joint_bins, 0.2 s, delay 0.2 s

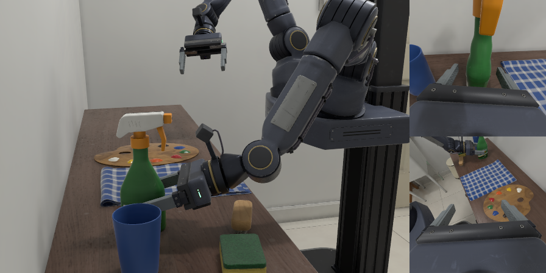R joints -11 19 1 121 54 33 77, 413 -4 239, 21 75 -63, 94 -33 -9, 110. L joints 53 57 11 74 90 42 33, 627 500 63, 92 -22 -31, -23 -97 1, 90. Torso joints 530. Camera 674 1251 390, -20 -94 -27, -98 21 -1

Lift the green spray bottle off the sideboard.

128 128 128 128 128 128 128 255 128 128 128 127 127 128 130 116 128
